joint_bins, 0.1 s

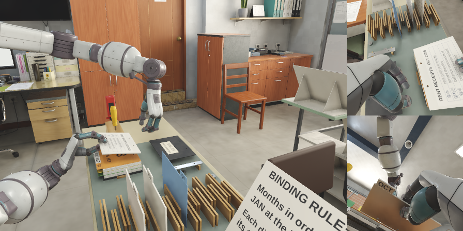R joints 40 0 -99 75 -96 -84 115, 476 338 903, 94 34 -6, 5 3 100, 0, tips 21 48 152, 33 66 154, 10 66 154. L joints 77 58 -80 79 93 -77 -32, 637 441 931, -43 29 -86, -47 73 49, 18, tips 21 -39 153, 30 -77 154, 6 -77 155. Torso joints 559. Base. Camera 751 -590 1351, 2 94 -34, 100 -2 -2

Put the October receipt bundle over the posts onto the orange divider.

128 128 128 127 128 128 129 0 128 128 128 128 128 128 128 128 128 128 128 128 128 128 128 128 38 128 128 128 128 128 128 128 128 128 128 128 128 128
